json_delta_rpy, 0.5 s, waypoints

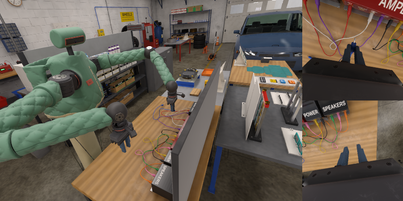R 541 -568 282, 0 0 -100, -41 -91 0, 26. L 791 -45 146, 1 0 -100, -39 -92 0, 12. Base. Camera 755 -1054 814, -12 86 -49, 99 8 -10

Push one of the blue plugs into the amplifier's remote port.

{"right": {"position": {"x": 0.2, "y": -0.4, "z": -0.6}}, "left": {"position": {"x": 60.0, "y": -33.7, "z": -102.2}, "rotation": {"roll": 0.3, "pitch": 0.3, "yaw": -1.8}, "grip": 0.00}, "base": {"forward": 0.0, "left": -0.1, "turn_left": 0.0}}
